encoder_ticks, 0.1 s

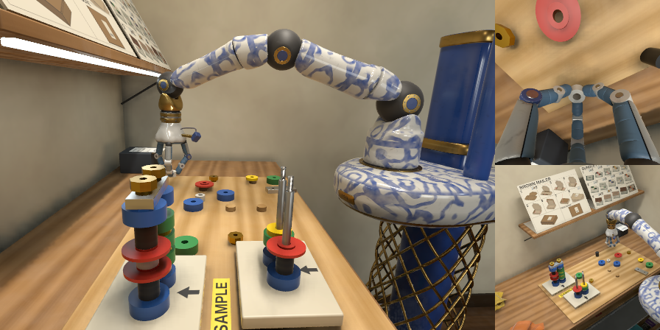R joints 15 64 -26 53 25 66 -51, 622 -278 56, 1 -1 -100, 97 24 1, 20, tips 0 -19 144, 15 9 144, -16 9 144. Torso joints 524. Base. Camera 713 600 300, -35 -91 -25, -94 35 4
2221,2778,1752,2652,2336,2805,1465,20,0,-19,144,15,9,144,-16,9,144,524,0,0,2048

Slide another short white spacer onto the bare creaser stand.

2143,2710,1725,2769,2349,2779,1478,5,0,-8,139,0,1,136,-1,1,136,524,0,0,2048
